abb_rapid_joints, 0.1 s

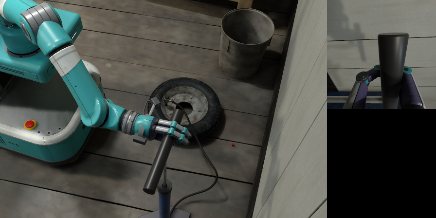R joints 33 59 66 -36 -53 52, 706 -278 686, 100 -1 -3, 3 0 100, 0, tips 0 7 117, 10 7 123, -10 7 123. Torso joints 181. Camera 807 -729 1482, -18 54 -82, 95 32 0
MoveAbsJ [33.4,59.5,66.0,-35.6,-53.2,52.2], vmax, fine, tool0;
g_MoveTo 0.0;
Set_thumb [0.0,6.7,116.8];
Set_index [9.7,7.4,122.8];
Set_middle [-9.7,7.4,123.0];
Set_torso [180.8];

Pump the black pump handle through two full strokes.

MoveAbsJ [33.4,62.5,65.3,-32.1,-56.2,50.6], vmax, fine, tool0;
g_MoveTo 0.2;
Set_thumb [0.0,15.5,110.4];
Set_index [9.7,-10.9,114.3];
Set_middle [-9.7,-12.0,114.0];
Set_torso [179.7];
